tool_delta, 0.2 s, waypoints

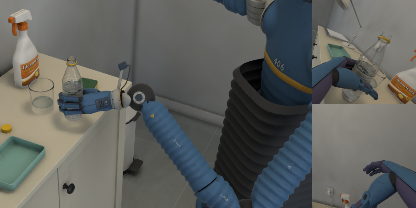R -100 458 1531, -61 49 -62, -79 -38 48, 116, tips 15 -27 139, 23 111 142, 6 111 142, -11 111 137. L -201 872 1231, -72 29 63, 66 2 75, 50, tips 15 -7 146, 22 -72 142, 6 -73 143, -11 -82 138. Camera 953, 5 59 81, 100 -8 0

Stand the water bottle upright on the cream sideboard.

R500500500500500500500 L491501503499500501486t501477501i499521495m500510496r500506499
